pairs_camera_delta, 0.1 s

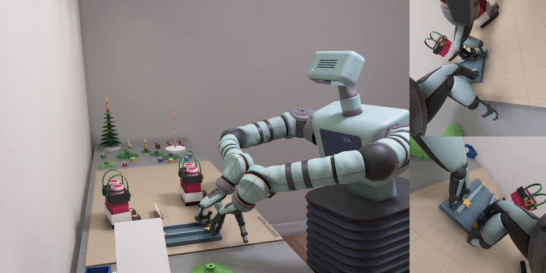R 15 271 1260, 1 98 20, -97 6 -22, 10, tips 14 23 90, 14 56 91, 5 37 63. L 72 277 1167, 3 98 21, 79 10 -60, 81, tips 13 11 103, 18 -88 105, 3 -89 105. Base. Camera 539, -3 -98 -20

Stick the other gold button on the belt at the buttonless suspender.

R: position x=+0 y=+2 z=+1 grip=-1 thumb thumb_x=+0 thumb_y=+0 thumb_z=-1 index index_x=+0 index_y=+0 index_z=+0 middle middle_x=+0 middle_y=+0 middle_z=+0 | L: position x=+1 y=+4 z=+1 rotation rx=-0.1 ry=+0.2 rz=-0.3 thumb thumb_x=+0 thumb_y=+0 thumb_z=+1 index index_x=+0 index_y=-2 index_z=+0 middle middle_x=+0 middle_y=-1 middle_z=+1 | base forward=+0 left=+0 turn_left=+0.0
